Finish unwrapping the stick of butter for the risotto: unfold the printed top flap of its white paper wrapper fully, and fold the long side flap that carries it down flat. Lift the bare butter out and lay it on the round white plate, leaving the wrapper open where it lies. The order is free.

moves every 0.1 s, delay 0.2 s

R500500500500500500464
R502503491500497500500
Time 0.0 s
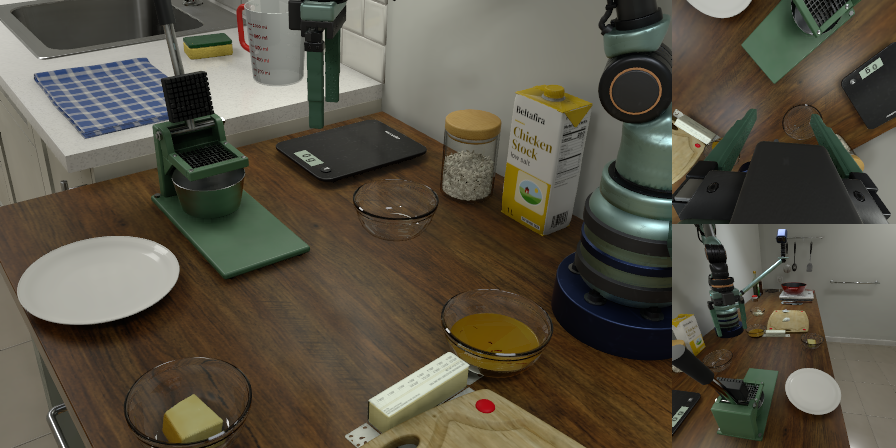C529 R500592487501600500520500598080

R504508478500493500500
R506513464500490500500
R508517455500487500500
R509518451500485500500
R509518450500485500500
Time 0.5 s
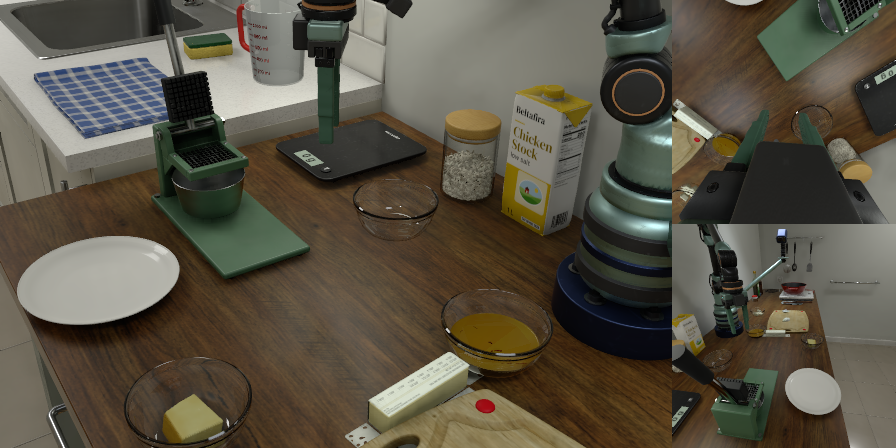C529 R503598473501600500506500600044

R509519450500485500500
R509519450500485500500
R509518450500485500500
R508518450500485500500
R508519450500485500500
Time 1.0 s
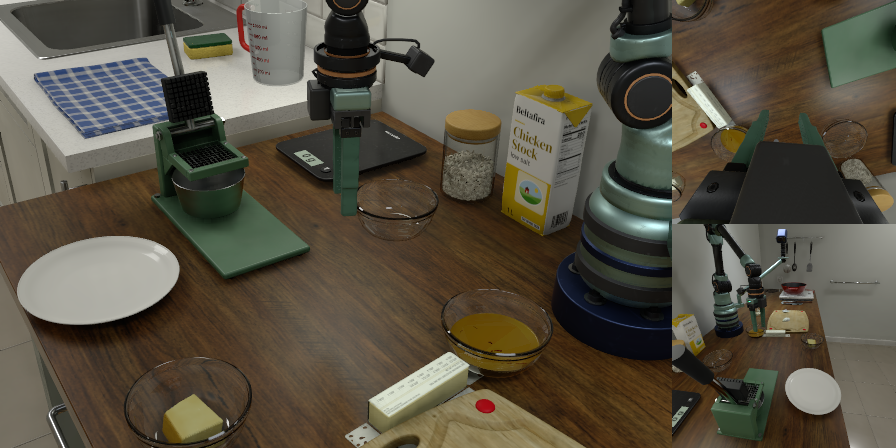C529 R508608446501600500478500598044

R509519449500485500500
R509518449500485500500
R508518450500485500500
R508518450500485501500
R508518450500486501500
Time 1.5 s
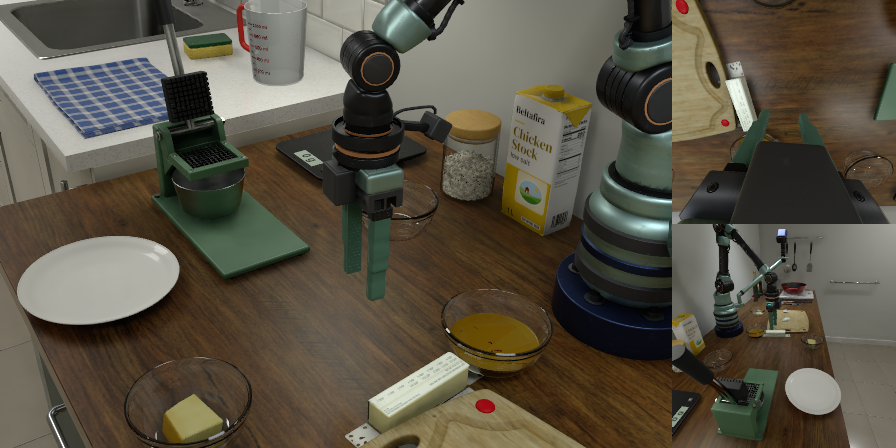C529 R512617422501600500455500589044

R507516457500488500500
R505512468500491500500
R502507481500494501500
R500502492
hold
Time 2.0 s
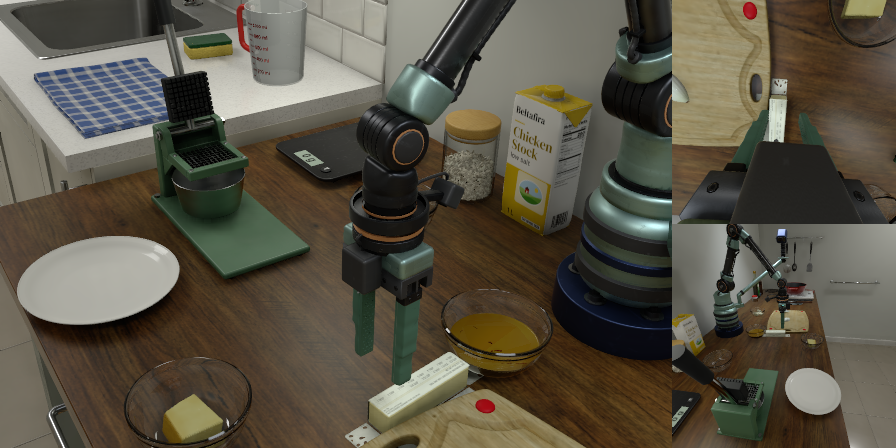C529 R516625400500600500436500577044

hold
hold
R508507504500500500500
R516514508
R522518513
R524518518
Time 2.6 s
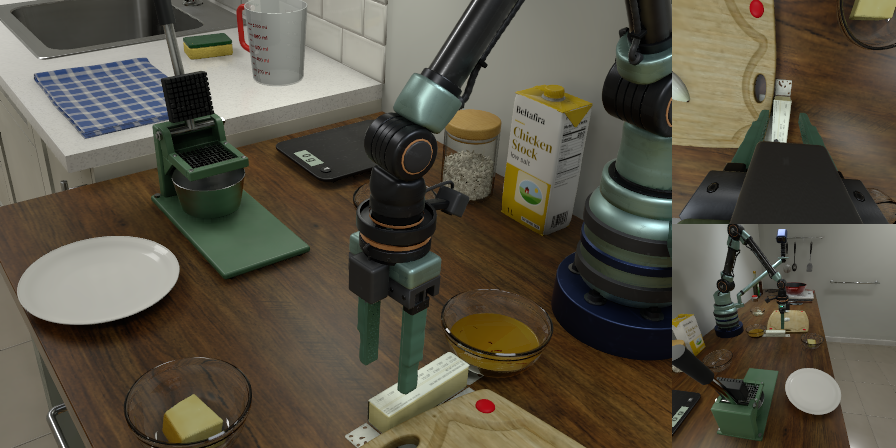C529 R519627401500600500436500576044

R523516519
R520513516
R513507512
R507502508
R501498507
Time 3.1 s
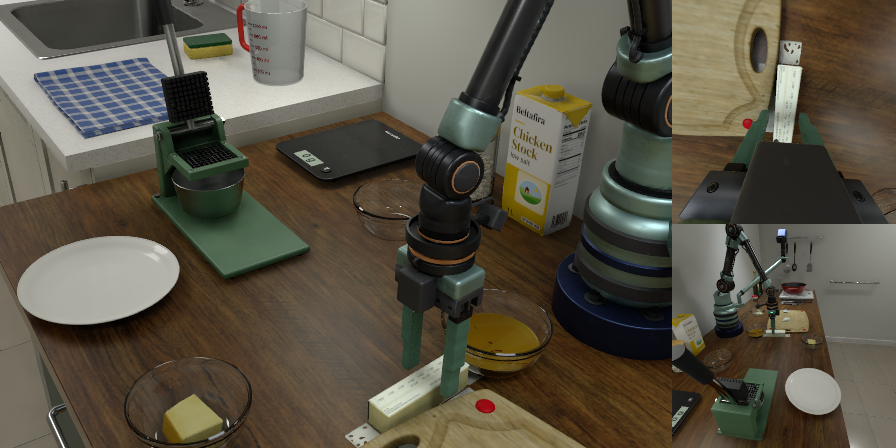C529 R530635410500600500435500576044

R497496507
R495495507
R494495508
R492496510
R490497511
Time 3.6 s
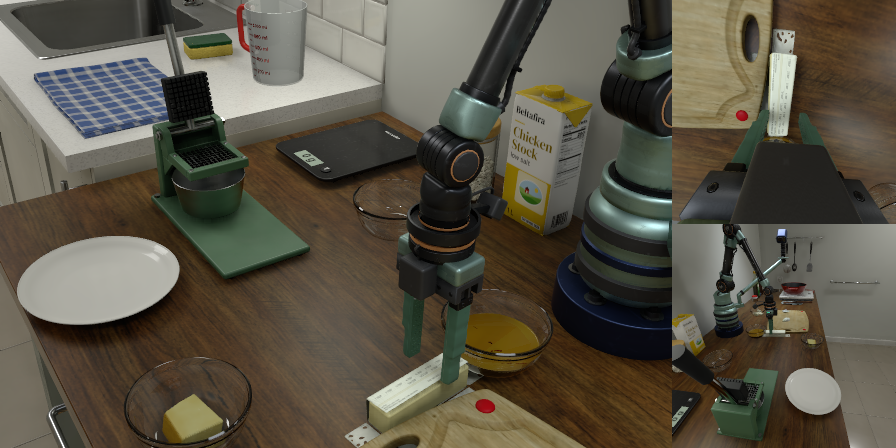C529 R529633414500600500436500576044

R488498513
R488500515
R488502515
R488504514
R489506513
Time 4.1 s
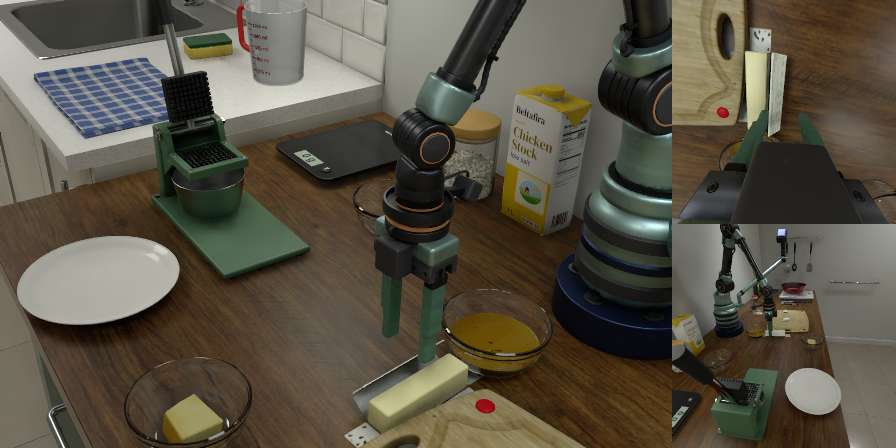C529 R523633420500600500435500576044

R490507512
R491507511
R492507510
R493508509
R494510508
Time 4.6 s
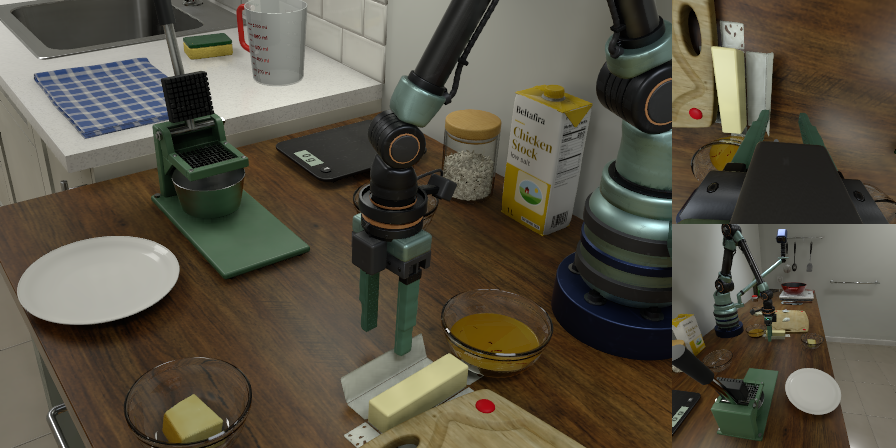C529 R518636427500600500436500576044

R496512505
R498512503
R499508501
R499501500
R500487496
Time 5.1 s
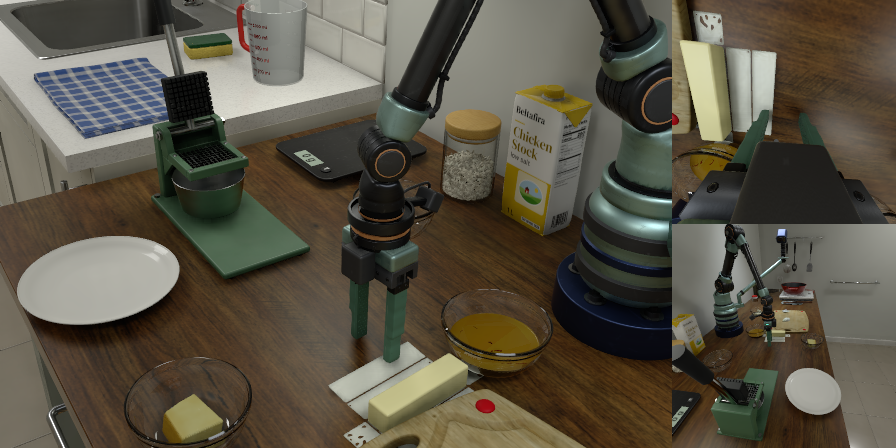C529 R516642430500600500435500576044

R502475491500500501500
R507473480499501504500
R512478471497502508500
R516489465495502511500
R518498463493502511500
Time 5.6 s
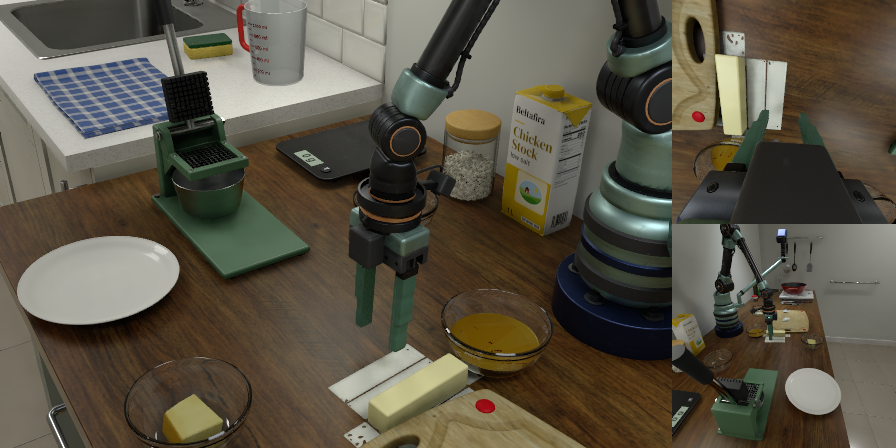C529 R518631422494600498437498577044

R516501467493502509500
R512501474494501507500
R507501484
R504501493499500501500
hold
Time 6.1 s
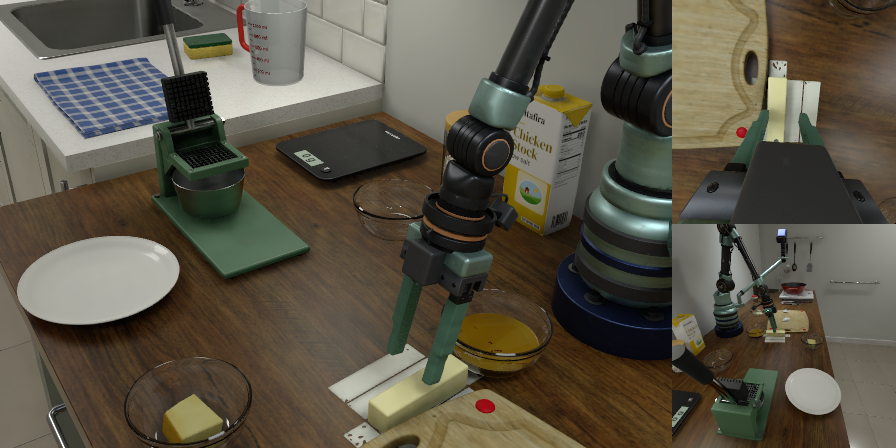C529 R525631408479597488439497579044

hold
hold
hold
R501506499500499500497
R502511499500497500496
R502513499
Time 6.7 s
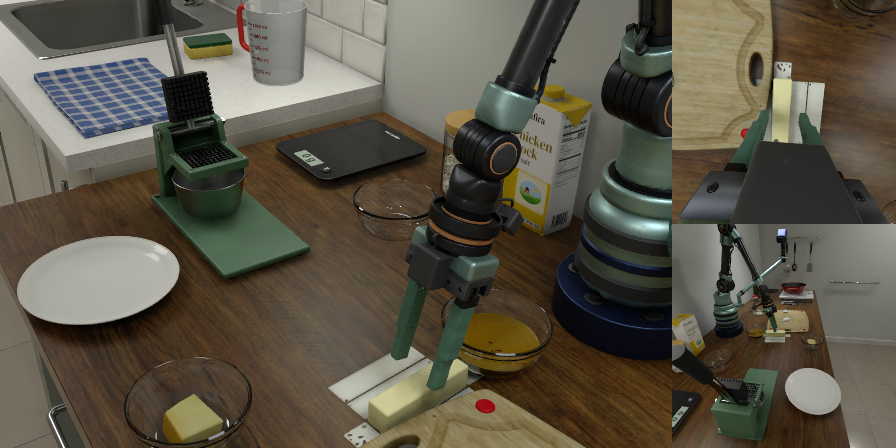C529 R526632407479597488438497579044

R501511500500499500497
R500507500
R500502500500500500497
hold
R500500500500500500497
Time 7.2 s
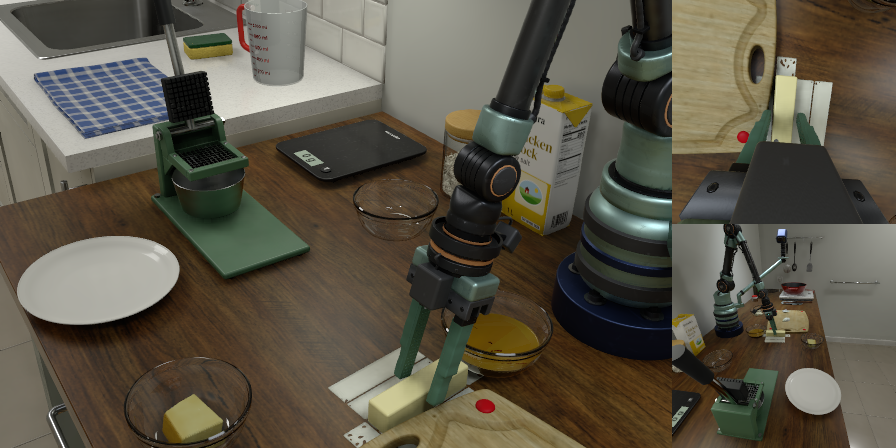C529 R526637407479597488437497577034

hold
R500500500500500500497
hold
hold
R496486497
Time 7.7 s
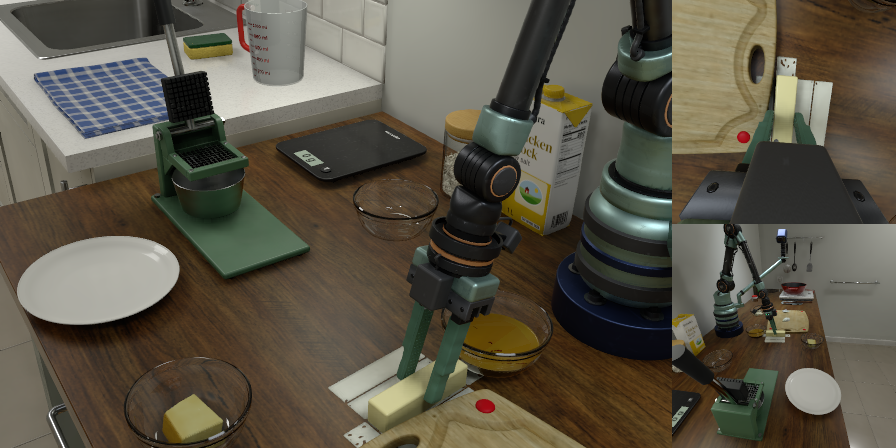C529 R526637407479597488437497577029

R492472495500500500497
R487463494500501500496
R482462497500502500509
R470470507500505501509
R460482518500508501500
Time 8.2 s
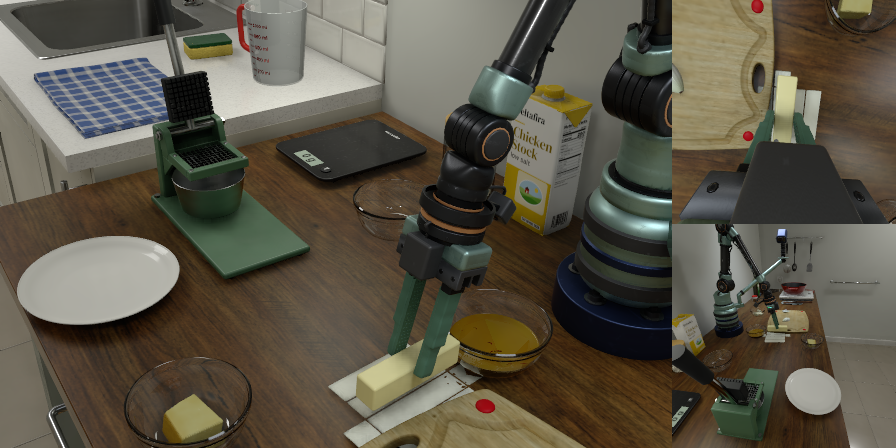C529 R521623405479597488438497578028

R455492526500510501500
R453497530500511501500
R452499532500511501500
R452500532500511502500
R452500532500511502500
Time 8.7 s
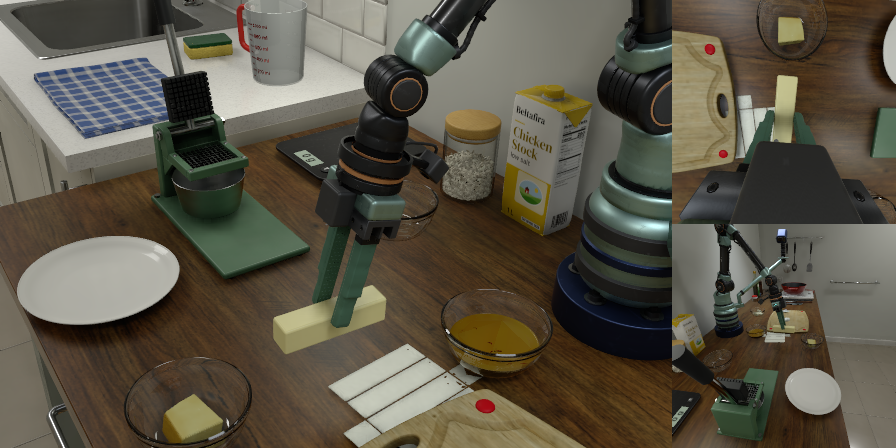C529 R498618417477597492453495588028

R453500532500511501500
R453501532499511501500
R453502531499511502500
R453503531499511502500
R453504531499511501500
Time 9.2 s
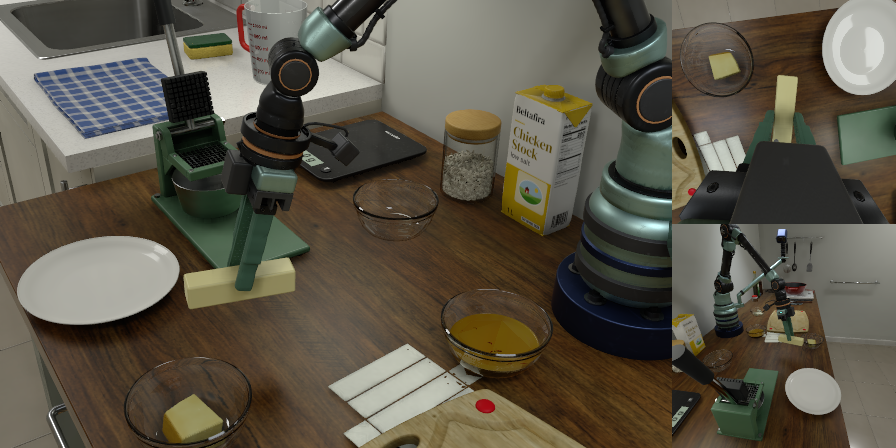C529 R473618433474596497471496596028

R453507531499511501500
R453509530499511502500
R454510529499511502500
R455511529499511502500
R459512527499510501500
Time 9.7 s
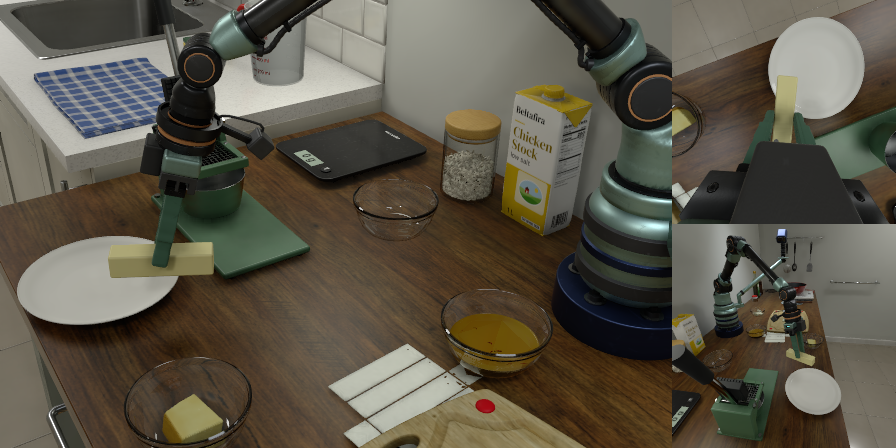C529 R451621446473596500489497599028

R463512523499508501500
R467510520499507502500
R473508516499506502500
R482506511499504501500
R491503505
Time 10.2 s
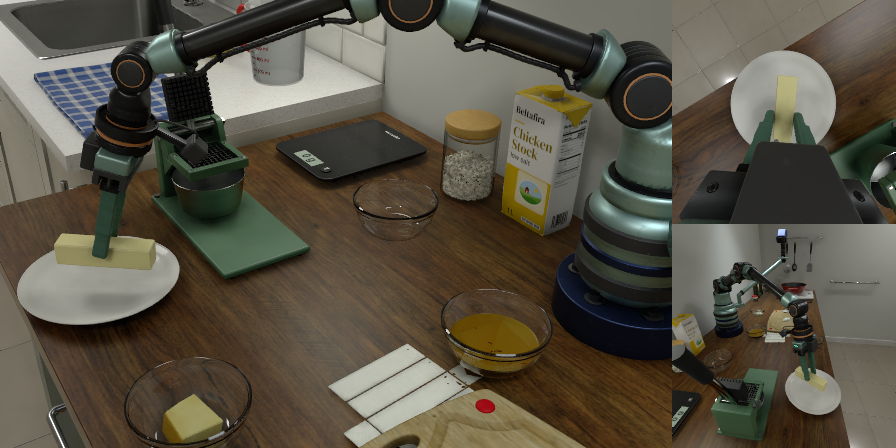C529 R430627459471596502506500600028

hold
hold
R500500500
hold
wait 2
R501506496
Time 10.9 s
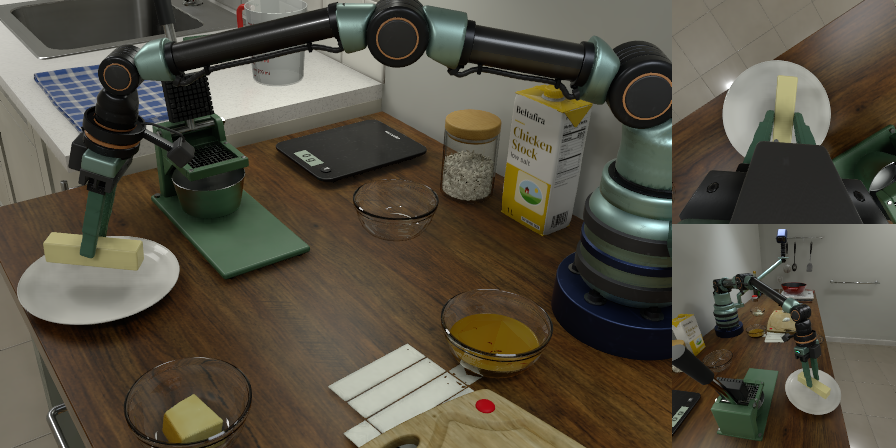C529 R428628461471596502507500600028

R502513493
R502516493500499500500
R501514495
R500511498
R500508499
R500505500
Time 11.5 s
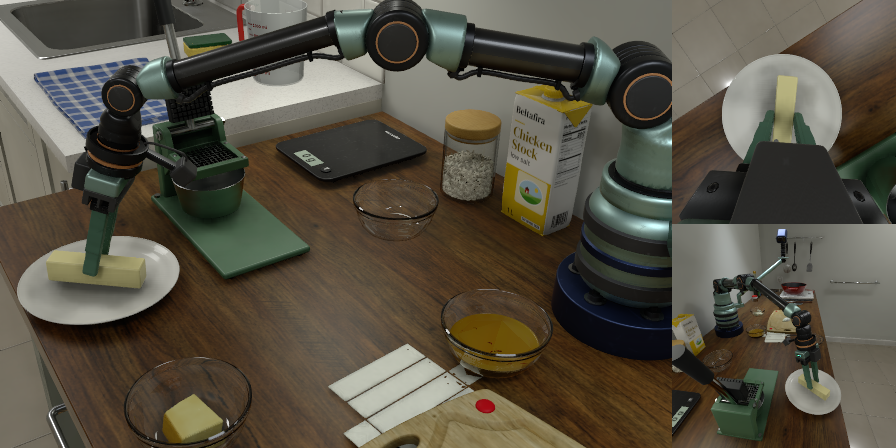C529 R428634458471596502506500600028

hold
hold
R500500500
hold
hold
hold
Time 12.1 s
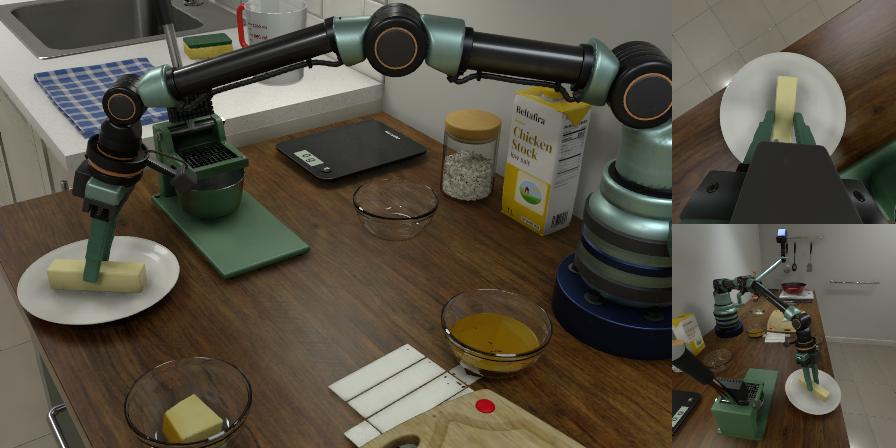C529 R428635458471596502506500600028

R500500500500500500524
hold
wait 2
R501499500
R503491500
R506480500
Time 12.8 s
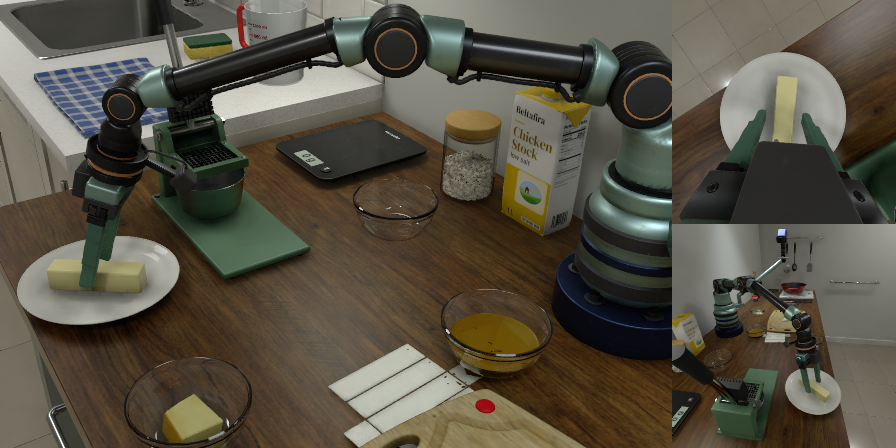C529 R428635458471596502506500600052

R509469500
R511461499
R511458499
R511459499
R509466499
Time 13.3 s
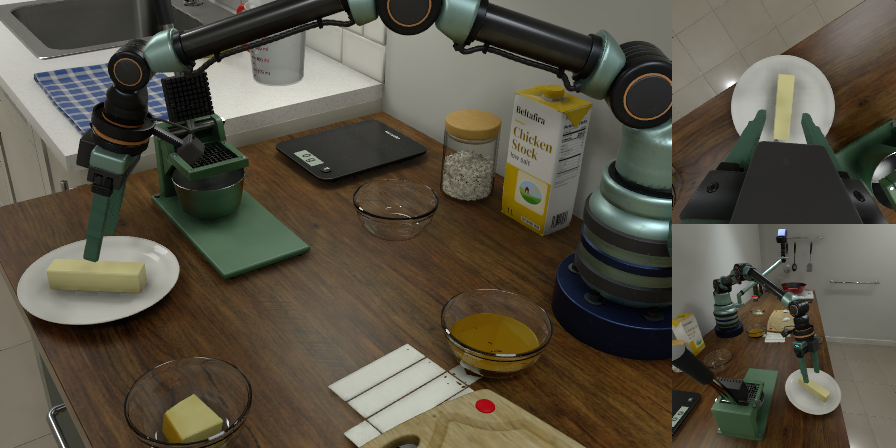C529 R432621458471596502506500600052

R506475500
R504486500
hold
hold
hold
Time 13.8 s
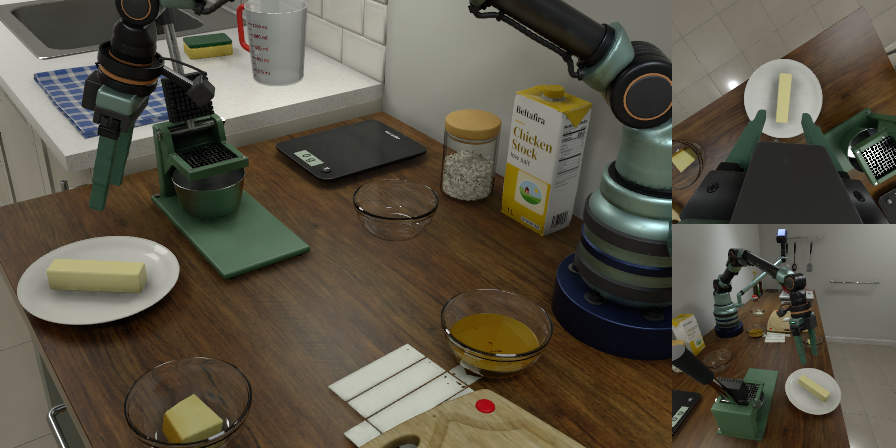C529 R436607458471596502506500600052

hold
hold
hold
hold
hold
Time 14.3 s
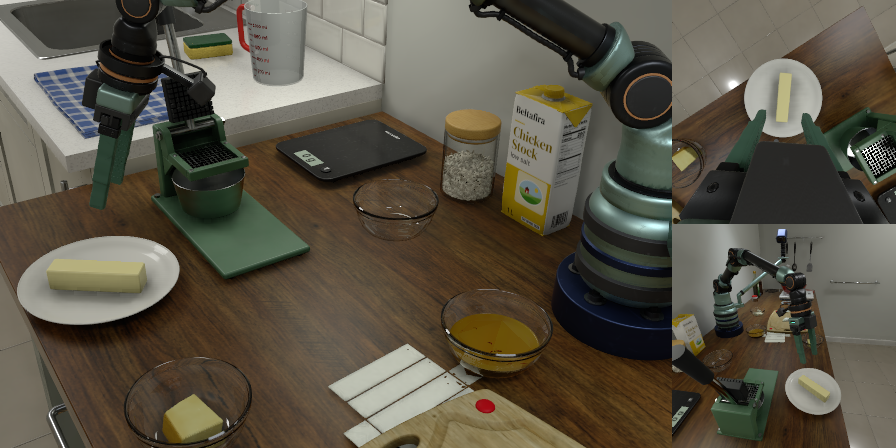C529 R436607457471596502506500600052

hold
hold
hold
hold
hold
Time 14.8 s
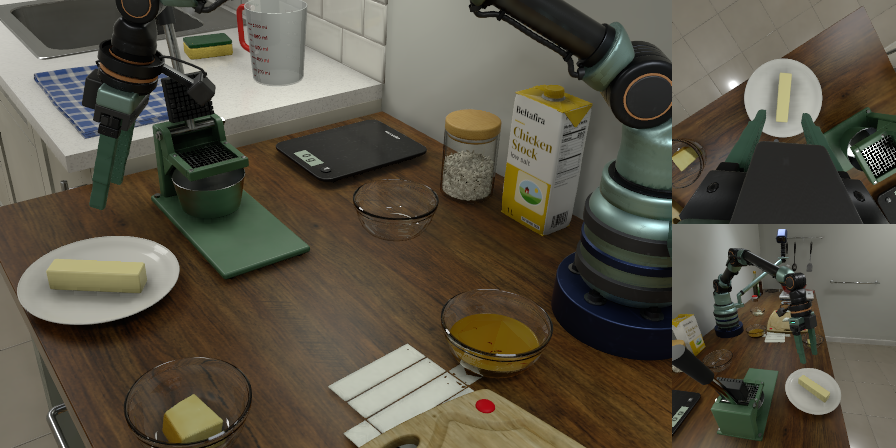C529 R436607457471596502506500600052

done
